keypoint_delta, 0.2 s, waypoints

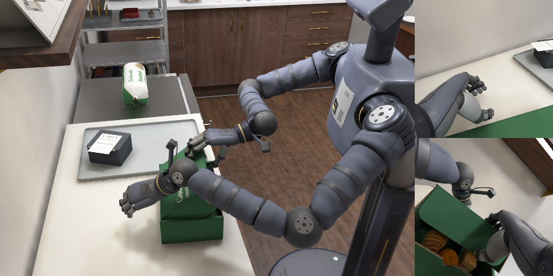R -16 685 919, -54 83 -10, -82 -55 -16, 59, tips 14 12 124, 20 86 126, 4 86 125, -12 83 122, -28 85 109. L -187 766 838, -15 90 40, 98 7 21, 47, tips 15 -16 125, 21 -78 125, 4 -78 126, -12 -78 122, -28 -80 109. Base. Camera 833, 0 54 84, 100 -1 0

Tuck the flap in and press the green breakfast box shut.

R507513501469484494503496501t501506500i500496500m500497500r500496500l500498500 L499500500496500498505501500t500500500i500500501m500500500l500500500 B500500500
